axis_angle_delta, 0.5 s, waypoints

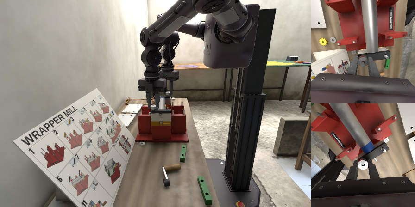R 345 55 177, 0 0 -100, 87 -50 0, 25. L 409 265 177, 1 -1 -100, -97 22 -1, 25. Base. Camera 338 961 440, 8 -94 -34, -100 -7 -4

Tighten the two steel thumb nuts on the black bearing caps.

right position: 0.0 0.1 -0.1; rotation: 0.02 0.02 -1.00 16.2; gripper: 1.3
left position: 0.0 0.1 0.0; rotation: 0.03 0.01 -1.00 16.4; gripper: 1.3
base: 0.0 0.0 0.0
